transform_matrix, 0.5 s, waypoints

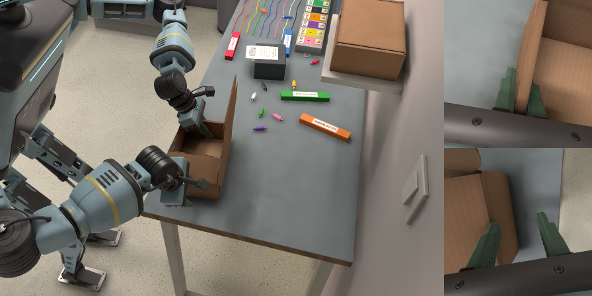R 552 -154 879, 20 36 -91, 11 -93 -34, 48. L 546 118 822, 52 2 -86, 4 -100 0, 9. Base. Camera 752 -747 1760, -12 65 -75, 98 19 0
right matrix: 0.973 0.114 0.201 0.552 0.035 -0.932 0.360 -0.154 0.228 -0.343 -0.911 0.879; gripper: 0.048
left matrix: 0.856 0.040 0.516 0.546 0.033 -0.999 0.023 0.118 0.517 -0.003 -0.856 0.822; gripper: 0.009
base: 0.000 0.000 0.000

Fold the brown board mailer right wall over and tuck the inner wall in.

right matrix: 0.939 0.141 0.314 0.552 0.035 -0.946 0.321 -0.104 0.343 -0.291 -0.893 0.888
left matrix: 0.840 0.039 0.542 0.549 0.025 -0.999 0.032 0.119 0.543 -0.013 -0.840 0.814; gripper: 0.000
